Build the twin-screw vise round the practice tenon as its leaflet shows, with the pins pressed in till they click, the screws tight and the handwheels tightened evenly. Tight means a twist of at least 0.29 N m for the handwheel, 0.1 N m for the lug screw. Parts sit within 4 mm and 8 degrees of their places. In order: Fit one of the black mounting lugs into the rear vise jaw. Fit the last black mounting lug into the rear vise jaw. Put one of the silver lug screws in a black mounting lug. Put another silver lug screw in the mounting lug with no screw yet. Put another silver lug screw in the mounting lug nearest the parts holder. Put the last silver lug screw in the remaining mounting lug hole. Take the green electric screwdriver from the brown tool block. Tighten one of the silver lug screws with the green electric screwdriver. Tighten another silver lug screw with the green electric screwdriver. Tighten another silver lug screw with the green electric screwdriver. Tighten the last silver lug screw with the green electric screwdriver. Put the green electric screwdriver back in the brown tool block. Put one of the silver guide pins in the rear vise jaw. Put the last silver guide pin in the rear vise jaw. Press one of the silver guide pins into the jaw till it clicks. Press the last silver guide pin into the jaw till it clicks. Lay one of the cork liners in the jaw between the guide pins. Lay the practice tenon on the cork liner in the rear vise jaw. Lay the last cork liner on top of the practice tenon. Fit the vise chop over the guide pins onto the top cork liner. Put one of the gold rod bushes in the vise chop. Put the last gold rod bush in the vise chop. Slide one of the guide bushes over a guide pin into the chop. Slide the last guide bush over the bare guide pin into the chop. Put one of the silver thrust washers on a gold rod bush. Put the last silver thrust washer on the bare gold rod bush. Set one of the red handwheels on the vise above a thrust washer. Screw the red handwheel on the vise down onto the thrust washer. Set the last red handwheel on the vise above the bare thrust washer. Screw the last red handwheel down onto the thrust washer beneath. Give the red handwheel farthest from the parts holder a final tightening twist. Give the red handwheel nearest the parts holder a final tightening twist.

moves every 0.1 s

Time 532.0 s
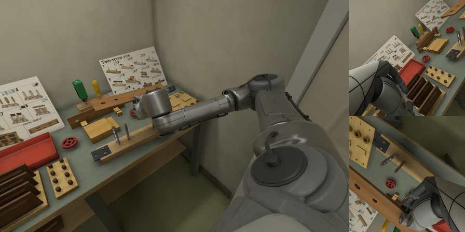C540 R455602400440500580500600500001t517541635i526559635m507558635r488546560e564572369 L365589291500600500536500407008t517467623i518432623m506453580r489457571e350551182 E459540

R496504505t500515495
Rt500515495
Rt501515495
Rt501515495
Rt501515495
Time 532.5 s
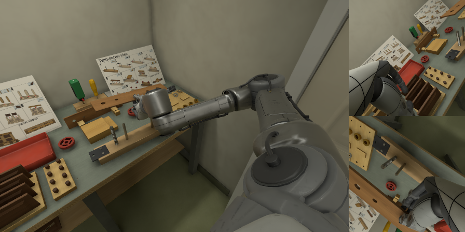C540 R456603399440500580500600500001t517541635i526559635m507558635r488546560e568572364 L366590290500600500536500407008t517467623i518432623m506453580r489457571e352551180 E459540

Rt501515495
Rt501515495
Rt501515495
Rt501515495
Rt501515495
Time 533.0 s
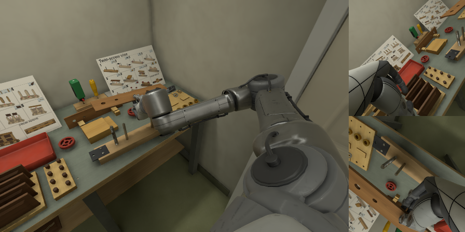C540 R456603399440500580500600500001t517541635i526559635m507558635r488546560e568572364 L366590290500600500536500407008t517467623i518432623m506453580r489457571e352551180 E459540

R502500498t501515495
R502508498t501515495
R502517498t501515495
R502526498t501515495
R502530497t501515495
